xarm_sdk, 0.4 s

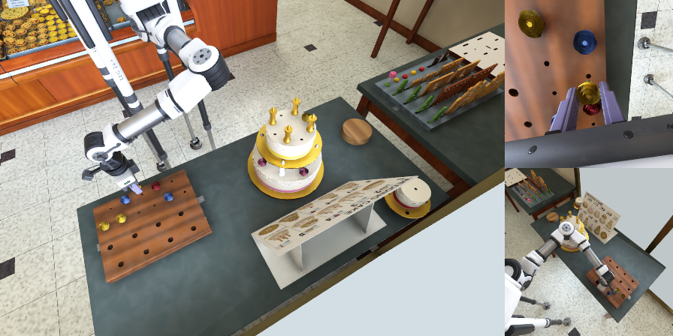R 524 -356 90, 1 2 -100, -99 12 -1, 29. Base. Camera 1110 -323 825, -42 35 -84, 68 73 -3
arm.set_servo_cartesian([523.9, -356.4, 89.8, -179.6, 0.9, -97.1])
arm.set_gripper_position(223)
base.move(0.0, 0.0, 0.0)

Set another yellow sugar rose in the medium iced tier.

arm.set_servo_cartesian([546.4, -325.2, 186.8, -179.8, 0.5, -97.1])
arm.set_gripper_position(203)
base.move(-0.1, 0.0, 0.0)
